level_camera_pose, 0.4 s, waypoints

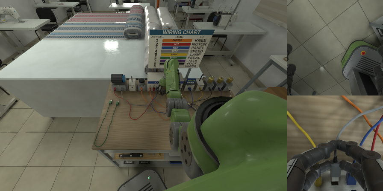R 152 672 599, -12 99 -5, -99 -12 -8, 0, tips 19 -2 146, 18 6 148, -18 14 146, -18 -13 146. L -565 695 -97, 0 100 0, 61 0 79, 126, tips 18 74 147, 18 -74 147, -18 -74 147, -18 74 147. Base. Head -30 50. Camera 721, 0 76 64, 100 0 0
R538668400488599495401488492000t500500500i500500500m500500500r500500500 L359674226500600500561500579126t500500500i500500500m500500500r500500500 B500500500 E500500

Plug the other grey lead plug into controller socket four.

Rt500529481i500458469m500461475r500539475
